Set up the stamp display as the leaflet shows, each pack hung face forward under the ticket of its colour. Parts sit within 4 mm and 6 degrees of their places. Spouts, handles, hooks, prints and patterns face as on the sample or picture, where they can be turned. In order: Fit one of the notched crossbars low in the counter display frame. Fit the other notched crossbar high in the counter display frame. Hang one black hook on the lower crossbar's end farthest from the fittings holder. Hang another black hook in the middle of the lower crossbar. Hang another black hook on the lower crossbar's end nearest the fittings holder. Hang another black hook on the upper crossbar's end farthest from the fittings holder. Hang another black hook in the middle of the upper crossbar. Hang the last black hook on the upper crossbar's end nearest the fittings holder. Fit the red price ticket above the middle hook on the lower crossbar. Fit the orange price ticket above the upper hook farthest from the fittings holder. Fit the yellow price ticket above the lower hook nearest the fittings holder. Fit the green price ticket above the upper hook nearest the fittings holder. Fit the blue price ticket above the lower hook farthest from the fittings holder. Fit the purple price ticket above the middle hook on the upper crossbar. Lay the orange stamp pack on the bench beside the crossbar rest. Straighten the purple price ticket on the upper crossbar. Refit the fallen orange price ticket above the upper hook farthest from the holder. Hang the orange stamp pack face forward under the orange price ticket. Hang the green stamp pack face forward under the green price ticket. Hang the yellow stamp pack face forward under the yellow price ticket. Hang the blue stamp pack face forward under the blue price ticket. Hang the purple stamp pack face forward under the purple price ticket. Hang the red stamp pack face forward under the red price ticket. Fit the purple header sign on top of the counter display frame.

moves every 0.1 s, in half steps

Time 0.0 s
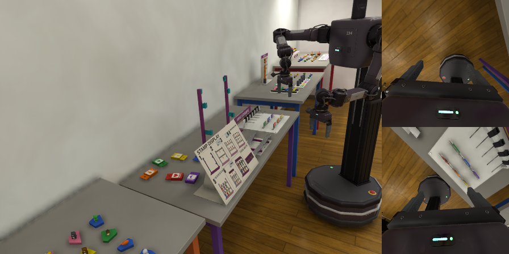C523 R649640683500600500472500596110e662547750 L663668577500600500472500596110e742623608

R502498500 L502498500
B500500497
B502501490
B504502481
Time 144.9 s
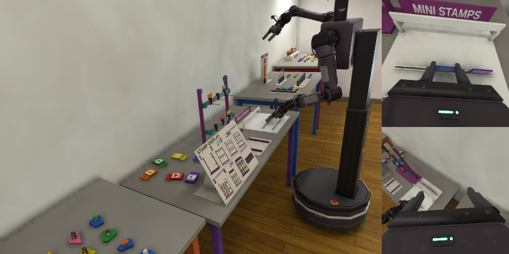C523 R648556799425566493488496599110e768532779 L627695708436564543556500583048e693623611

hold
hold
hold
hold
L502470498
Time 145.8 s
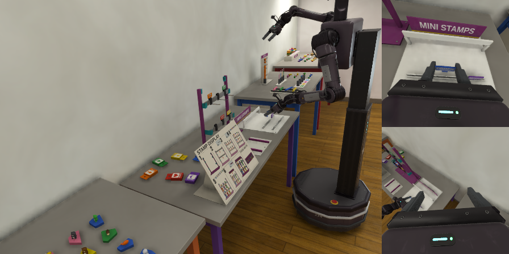C523 R648556799425566493488496599110e768532779 L622680705438560550559494580048e692621602

L434444453525514502500
L428448445521514503500
L425456441515510503500e446468434
L422464438507506503500
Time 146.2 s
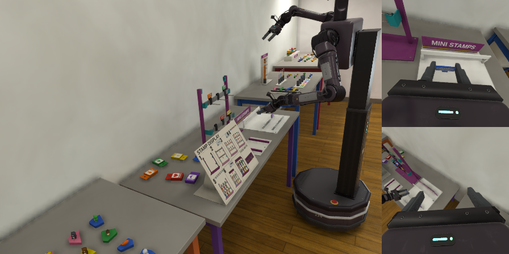C523 R648556799425566493488496599110e768532779 L606670693442551563566485573048e682614585

L420468436
L420470436498500502500
L417472435495498503500
L417476433492498502500
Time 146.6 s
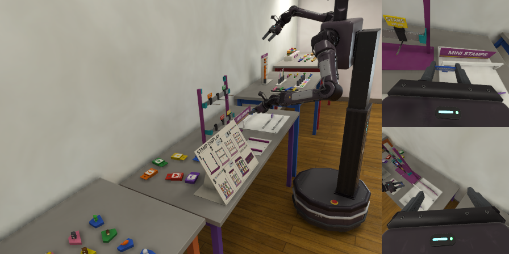C523 R648556799425566493488496599110e768532779 L587664679441552562567488574048e673608576

L417476431492498502500
L417476433490496502500
L417478433490496502500
L417478433490496502500
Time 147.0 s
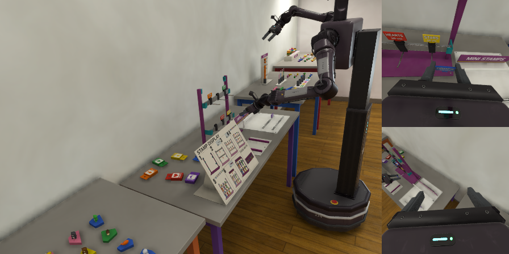C523 R648556799426566493488496599110e768532779 L569659664439555557565494576048e664602572

L418478430488494503500e455472490
L418478430488494503500
L418478430488496503500
L419478432490496502500
